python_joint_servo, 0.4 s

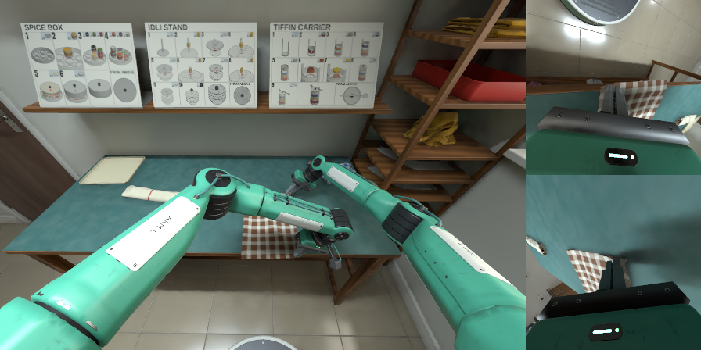R joints 60 21 -67 48 100 -68 -169, 747 -126 808, 0 62 -79, 2 -79 -62, 2. L joints 77 -16 -114 72 85 -94 93, 449 -129 805, -1 45 -89, -2 89 45, 2. Torso joints 672. Base. Head 0 42. Camera 140 -2 1470, 74 0 -67, 0 -100 0
right.servo_j([1.054, 0.375, -1.169, 0.833, 1.747, -1.180, -2.952])
right.gripper.move(0.002)
left.servo_j([1.341, -0.284, -1.985, 1.249, 1.477, -1.641, 1.622])
left.gripper.move(0.002)
torso.move(0.672)
base.move(0.000, 0.000, 0.000)
head.move(0.000, 0.733)

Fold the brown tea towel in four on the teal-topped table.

right.servo_j([1.052, 0.377, -1.168, 0.838, 1.744, -1.173, -2.954])
right.gripper.move(0.016)
left.servo_j([1.340, -0.285, -1.986, 1.247, 1.477, -1.641, 1.620])
left.gripper.move(0.016)
